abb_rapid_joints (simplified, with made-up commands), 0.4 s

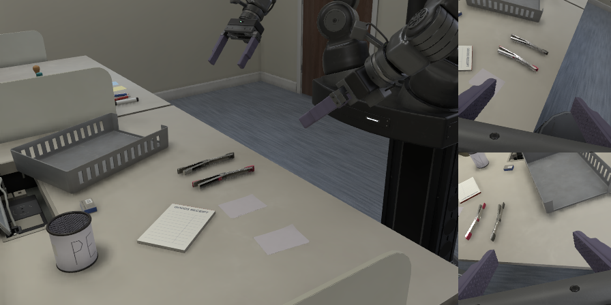R joints 53 -24 -5 146 53 43 64, 351 -363 214, 70 22 -68, 27 -96 -3, 110. L joints 11 7 -9 121 37 59 63, 439 161 216, 16 -75 -65, -96 -26 7, 110. Torso joints 516. Camera 1040 805 517, -46 -79 -41, -85 52 -5
T_ROB_R: MoveAbsJ [52.6,-24.4,-5.4,145.9,52.5,43.4,63.7], v10, fine, tool0;
T_ROB_R: g_MoveTo 110.0;
T_ROB_L: MoveAbsJ [11.3,7.1,-9.3,121.2,37.4,59.4,62.7], v10, fine, tool0;
T_ROB_L: g_MoveTo 110.0;
Set_torso [515.5];

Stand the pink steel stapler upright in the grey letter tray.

T_ROB_R: MoveAbsJ [38.8,-13.6,-4.2,144.6,53.9,26.7,77.9], v200, fine, tool0;
T_ROB_L: MoveAbsJ [11.3,7.0,-9.3,121.3,37.4,59.4,62.7], v10, fine, tool0;
